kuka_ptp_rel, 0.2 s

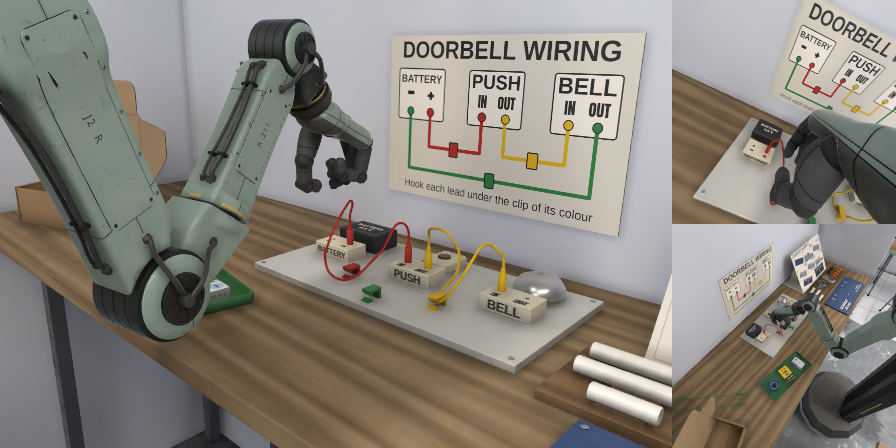R joints -7 13 130 1 -105 19, 572 96 150, 2 21 -98, 99 -13 0, 8, tips 22 37 129, 23 76 131, 8 53 89, -14 49 80. Torso joints 641. Camera -110 -547 377, 71 65 -29, 67 -74 0

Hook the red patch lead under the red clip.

PTP_REL {A1 -1.09, A2 -3.71, A3 2.69, A4 -3.32, A5 2.90, A6 7.74}
GRIP(11.1)
SET_thumb({thumb_x 0.1, thumb_y -1.3, thumb_z 0.0})
SET_index({index_x 0.2, index_y 2.0, index_z 0.3})
